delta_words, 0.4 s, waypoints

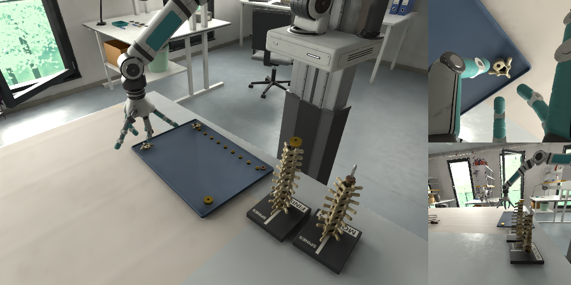R -264 552 827, 0 100 0, -58 0 82, 54, tips 0 -35 146, 111 -36 131, 20 28 147, -21 28 146, -111 -36 131. Base. Camera 626, -1 59 81, 100 2 0

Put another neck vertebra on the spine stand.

R left 5 down 3 away 3 tipaway 0 open 1t500500500i503499497m500501500r500500500l498500497 B500500500
